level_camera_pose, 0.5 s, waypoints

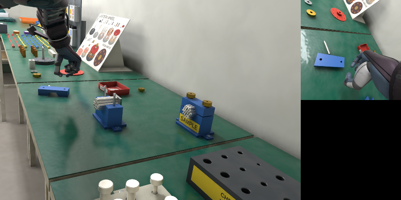R -259 238 832, -7 98 -19, 44 20 87, 9, tips 14 24 91, 14 55 92, 5 37 62, -8 34 55, -18 33 50. Base. Camera 312, 4 32 95, 99 -11 0
R435559458493598481544520587009t500500500i500500500m500500500r500500500l500500500 B500500500

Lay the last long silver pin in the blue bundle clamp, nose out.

R417565480500600500582500558010i499500500r500500499
